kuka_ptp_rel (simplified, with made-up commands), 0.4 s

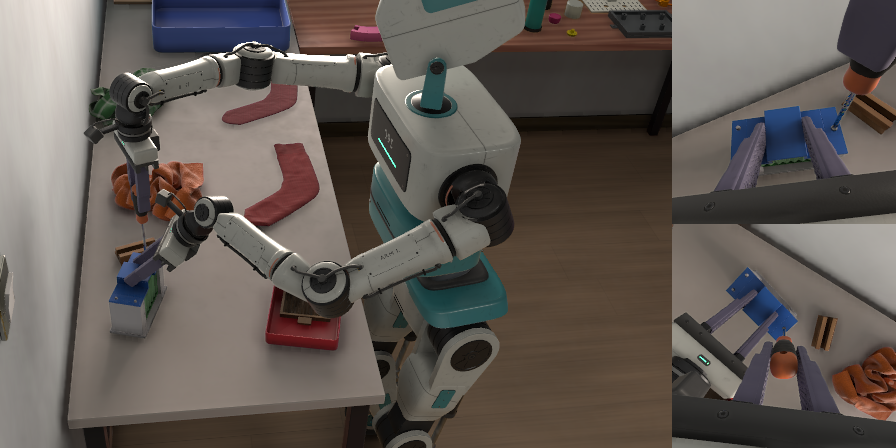R joints 96 12 -85 43 -91 99 18, 620 -151 258, 0 0 -100, 21 -98 0, 31. L joints 65 3 -75 68 -145 60 42, 647 -92 119, 60 -29 -75, -43 -90 0, 48. Torso joints 391. Base. Camera 732 1296 1403, -27 -72 -64, -95 30 7

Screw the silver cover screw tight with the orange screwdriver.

R: PTP_REL {A1 0.07, A2 0.52, A3 -0.10, A4 1.09, A5 0.20, A6 -0.09, A7 -49.03}
R: GRIP(20.7)
L: GRIP(41.5)
